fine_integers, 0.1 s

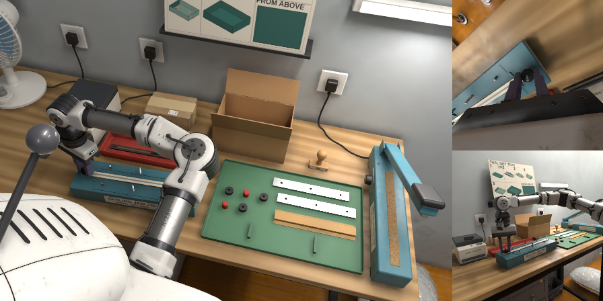R 642 309 77, 0 0 -100, 31 95 0, 25. Base. Camera 58 -219 945, 66 14 -74, 26 -97 5
64217,30930,7730,-4934,-31006,-5,2478,0,0,0

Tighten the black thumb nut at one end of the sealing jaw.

64103,30860,7630,-12787,-28672,122,1649,-18,-8,2
